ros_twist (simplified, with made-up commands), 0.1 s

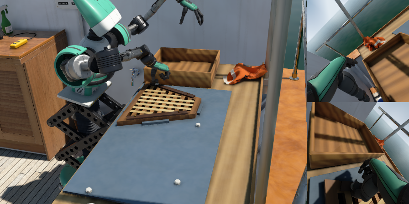R 396 67 901, 0 1 -100, 69 72 0, 15, tips 16 26 106, 17 68 107, 6 44 74, -9 41 65, -21 39 59. L 462 473 1101, 0 0 -100, -100 0 0, 96, tips 15 12 123, 21 -106 124, 4 -106 125, -12 -107 122, -28 -104 102. Base. Camera 923 -1483 1677, -31 82 -48, 95 32 -6

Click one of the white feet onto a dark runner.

right_twist: {linear: {x: -0.001, y: 0.003, z: -0.036}, angular: {x: 0.00, y: 0.00, z: 0.00}}
right_gripper: {position: 0.015}
right_thumb: {thumb_x: 0.000, thumb_y: 0.000, thumb_z: 0.000}
right_index: {index_x: 0.000, index_y: 0.000, index_z: 0.000}
right_middle: {middle_x: 0.000, middle_y: 0.000, middle_z: 0.000}
right_ring: {ring_x: 0.000, ring_y: 0.000, ring_z: 0.000}
right_little: {little_x: 0.000, little_y: 0.000, little_z: 0.000}
left_twist: {linear: {x: 0.000, y: 0.000, z: 0.000}, angular: {x: 0.00, y: 0.00, z: 0.00}}
left_gripper: {position: 0.096}
left_thumb: {thumb_x: 0.000, thumb_y: 0.000, thumb_z: 0.000}
left_index: {index_x: 0.000, index_y: 0.000, index_z: 0.000}
left_middle: {middle_x: 0.000, middle_y: 0.000, middle_z: 0.000}
left_ring: {ring_x: 0.000, ring_y: 0.000, ring_z: 0.000}
left_little: {little_x: 0.000, little_y: 0.000, little_z: 0.000}
cmd_vel: {linear: {x: 0.000, y: 0.000}, angular: {z: 0.00}}
